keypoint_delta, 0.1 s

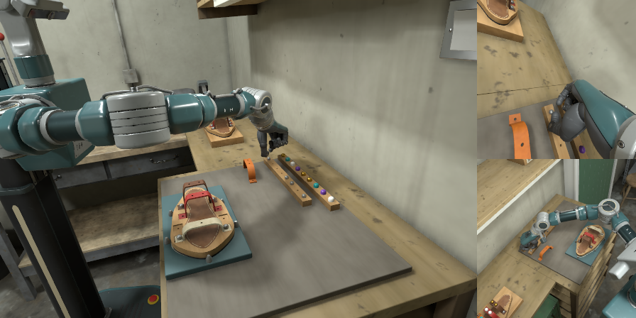R 68 372 830, 2 100 0, 50 -1 87, 7, tips 17 31 106, 18 62 107, 6 43 74, -10 40 66, -21 39 60. Base. Camera 415, -3 41 91, 100 8 0

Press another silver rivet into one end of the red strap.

R499509500498501496503501504t500499500i500500500m500500500r500499499l501500500 B500500500
